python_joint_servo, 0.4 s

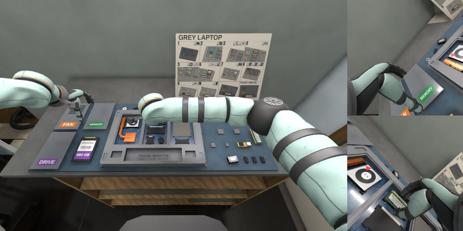R joints 81 18 -76 87 65 -99 119, 522 71 49, 5 1 -100, 100 1 5, 33, tips 13 16 105, 20 60 106, 6 61 105. L joints 95 89 -102 115 73 -49 76, 512 333 114, 0 0 -100, -100 2 0, 76, tips 13 5 105, 20 -84 105, 5 -84 105. Torso joints 246. Base. Head 0 43. Camera 140 2 527, 64 0 -77, 0 -100 0
right.servo_j([1.418, 0.321, -1.332, 1.527, 1.137, -1.722, 2.081])
right.gripper.move(0.033)
right.move_thumb(0.013, 0.016, 0.105)
right.move_index(0.020, 0.060, 0.106)
right.move_middle(0.006, 0.061, 0.105)
left.servo_j([1.653, 1.554, -1.787, 2.007, 1.269, -0.853, 1.326])
left.gripper.move(0.076)
left.move_thumb(0.013, 0.005, 0.105)
left.move_index(0.020, -0.084, 0.105)
left.move_middle(0.005, -0.084, 0.105)
torso.move(0.246)
base.move(0.000, 0.000, 0.000)
head.move(-0.001, 0.752)

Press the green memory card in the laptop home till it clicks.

right.servo_j([1.452, 0.327, -1.321, 1.508, 1.224, -1.723, 2.051])
right.gripper.move(0.036)
right.move_thumb(0.013, 0.015, 0.105)
right.move_index(0.020, 0.063, 0.106)
right.move_middle(0.006, 0.063, 0.105)
left.servo_j([1.654, 1.556, -1.787, 2.008, 1.270, -0.854, 1.326])
